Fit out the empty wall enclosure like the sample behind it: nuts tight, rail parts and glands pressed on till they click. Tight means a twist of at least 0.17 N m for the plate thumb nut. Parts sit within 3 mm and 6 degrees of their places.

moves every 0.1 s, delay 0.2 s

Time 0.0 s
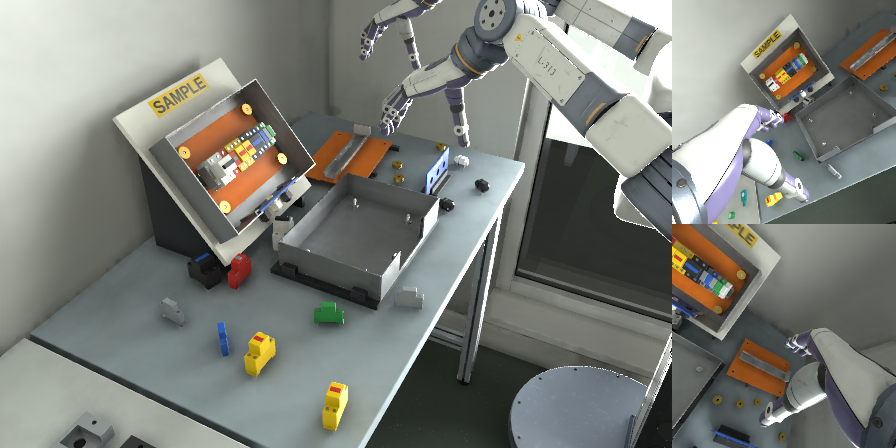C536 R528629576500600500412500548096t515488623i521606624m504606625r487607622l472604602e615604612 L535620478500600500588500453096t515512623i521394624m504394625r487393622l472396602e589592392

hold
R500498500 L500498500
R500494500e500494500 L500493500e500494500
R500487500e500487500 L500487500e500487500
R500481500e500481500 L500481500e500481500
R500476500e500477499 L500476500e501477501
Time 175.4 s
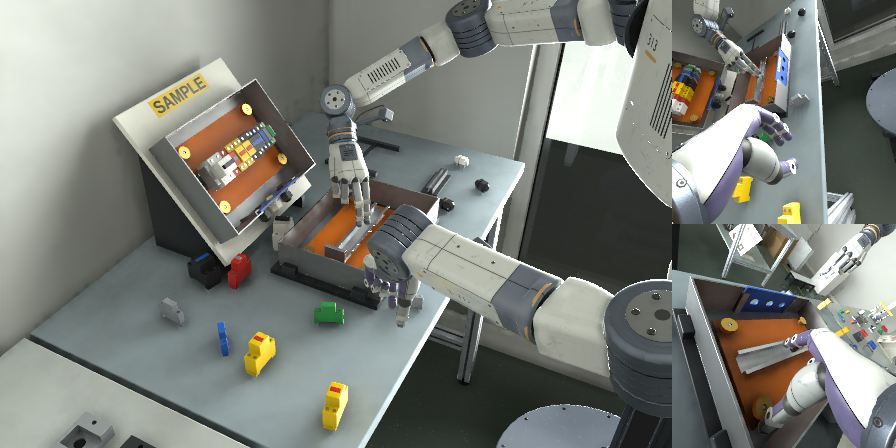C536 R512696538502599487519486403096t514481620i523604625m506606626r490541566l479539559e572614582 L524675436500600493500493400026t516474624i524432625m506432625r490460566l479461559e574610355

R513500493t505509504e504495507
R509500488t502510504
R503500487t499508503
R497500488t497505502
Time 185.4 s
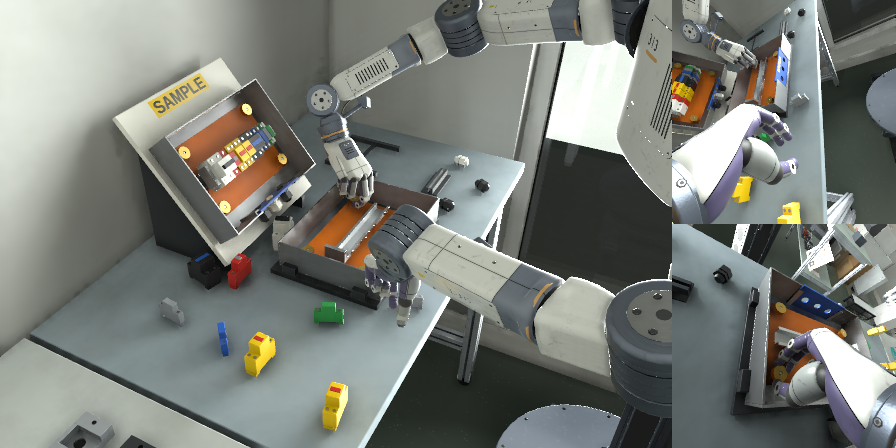C536 R510698550496600505561507421016t514532623i524563625m506561624r490540562l479540555e564612574 L524674436500600493500493400026t516474624i524432625m506432625r490460566l479461559e574610355

R500500501500511500500t504521493i498489497m501491497l500500498
R500500501500514500500r500501497l500501498
R500500501500514500500t505524491i497487495m500488495l500501498
R500500501500514500500t506527490i497486495m499487494
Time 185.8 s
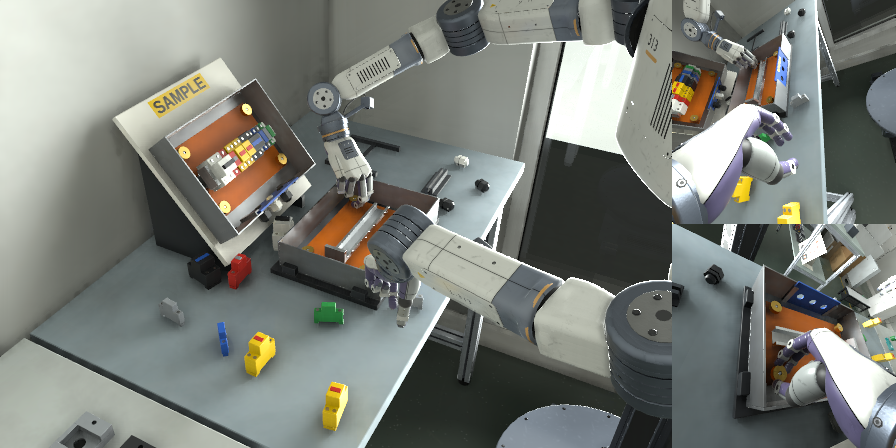C536 R510698550496600506553507416016t514531624i525562625m506561625r490540558l479540553e565612576 L524674435500600493500493400026t516474624i524432625m506432625r490460566l479461559e574610355

R500500501500514500500t506529488i497485494m499485493r500501499l500501499
R500500501500514500500t507529488e507495510
R500500501500513501500r500502499
R500500501500510501500
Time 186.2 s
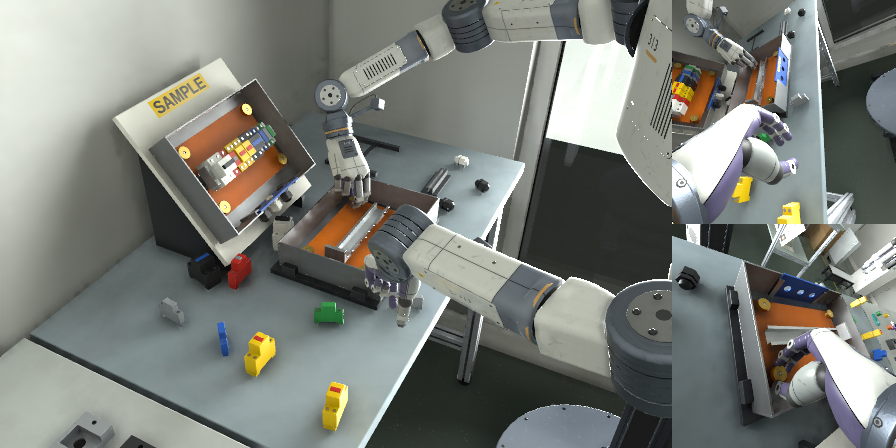C536 R510698550498600506535506407016t512531623i524562625m506562625r490542556l478542551e569611580 L524674435500600493500493400026t516474624i524432625m506432625r490460566l479461559e574610355

R500500501500507500500
R500500501500505500500
R500500501500505500500t510529488m499486493
R500500501501505500500
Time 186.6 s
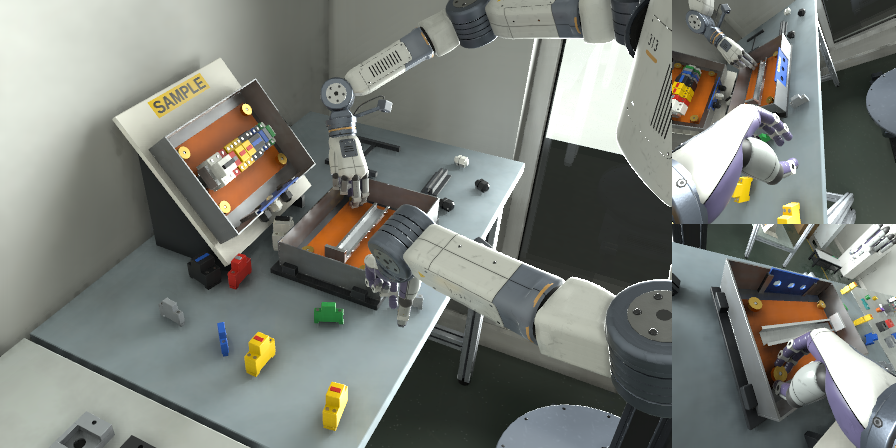C536 R510698550499600506523506403016t512531624i524561625m507562625r490543556l478542551e571610583 L524674436500600493500493400026t516474624i524432625m506432625r490460566l479461559e574610355

R500500501501506500500
R500500501500509500500
R500500501500512500500
R500500500500513500500m499484493
